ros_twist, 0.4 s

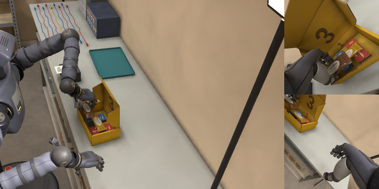R 456 -402 163, 7 5 -100, 84 54 8, 64, tips 15 7 124, 21 86 125, 4 86 125, -12 87 122, -27 85 110. L 449 30 115, -8 22 -97, -95 -32 1, 38, tips 14 -20 124, 21 -72 125, 4 -72 125, -12 -71 122, -28 -69 109. Base. Camera 460 -1221 1260, 17 75 -64, 99 -13 10

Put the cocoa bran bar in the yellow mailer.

right_twist: {linear: {x: 0.000, y: 0.000, z: 0.000}, angular: {x: 0.00, y: 0.00, z: 0.00}}
right_gripper: {position: 0.064}
right_thumb: {thumb_x: 0.000, thumb_y: 0.000, thumb_z: 0.000}
right_index: {index_x: 0.000, index_y: 0.000, index_z: 0.000}
right_middle: {middle_x: 0.000, middle_y: 0.000, middle_z: 0.000}
right_ring: {ring_x: 0.000, ring_y: 0.000, ring_z: 0.000}
right_little: {little_x: 0.000, little_y: 0.000, little_z: 0.000}
left_twist: {linear: {x: 0.124, y: -0.057, z: -0.065}, angular: {x: 0.00, y: -0.01, z: 0.01}}
left_gripper: {position: 0.023}
left_thumb: {thumb_x: 0.000, thumb_y: 0.000, thumb_z: 0.000}
left_index: {index_x: 0.000, index_y: 0.000, index_z: 0.000}
left_middle: {middle_x: 0.000, middle_y: 0.000, middle_z: 0.000}
left_ring: {ring_x: 0.000, ring_y: 0.000, ring_z: 0.000}
left_little: {little_x: 0.000, little_y: 0.000, little_z: 0.000}
cmd_vel: {linear: {x: 0.000, y: 0.000}, angular: {z: 0.000}}
